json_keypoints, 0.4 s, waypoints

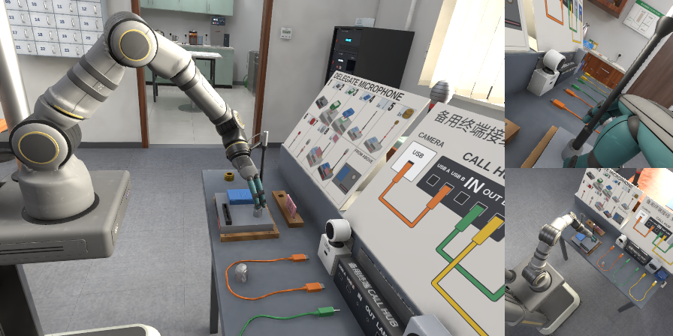R 507 -23 881, 28 -23 -93, -7 -97 22, 49, tips 13 9 105, 20 70 106, 5 70 106. Base. Camera 331 -649 1266, 22 88 -42, 98 -20 8
{"arm": {"points": [473.3, 4.7, 992.9, 509.2, 10.6, 873.5, 504.6, -56.1, 888.5], "thumb": [13.0, 8.8, 104.9], "index": [20.0, 69.9, 105.6], "middle": [5.1, 70.0, 105.5]}, "base": [0.0, 0.0, 0.000]}

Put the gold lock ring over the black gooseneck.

{"arm": {"points": [422.9, 29.8, 1002.4, 464.8, 41.6, 885.5, 463.6, -25.4, 898.2], "thumb": [13.1, 8.6, 104.9], "index": [20.1, 69.7, 105.6], "middle": [5.1, 70.1, 105.5]}}
